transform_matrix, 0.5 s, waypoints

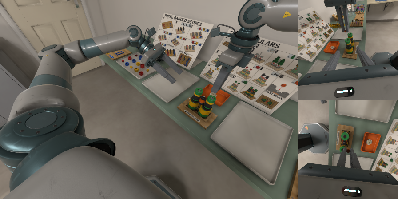R 569 52 167, 1 -1 -100, 98 -19 1, 15. L 545 226 165, 10 -86 -50, -99 -11 0, 70. Base. Camera 117 51 495, 53 41 -74, 61 -79 0
right matrix: 0.191 0.982 0.005 0.569 0.982 -0.191 -0.006 0.052 -0.005 0.006 -1.000 0.167; gripper: 0.015
left matrix: 0.053 -0.993 0.102 0.545 -0.493 -0.115 -0.862 0.226 0.868 -0.004 -0.496 0.165; gripper: 0.070
base: 0.000 0.000 0.000

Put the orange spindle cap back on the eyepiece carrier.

right matrix: 0.191 0.982 0.003 0.552 0.982 -0.191 -0.001 0.075 0.000 0.003 -1.000 0.156; gripper: 0.000
left matrix: 0.054 -0.993 0.101 0.546 -0.494 -0.114 -0.862 0.226 0.868 -0.004 -0.497 0.165
base: 0.000 0.000 0.001
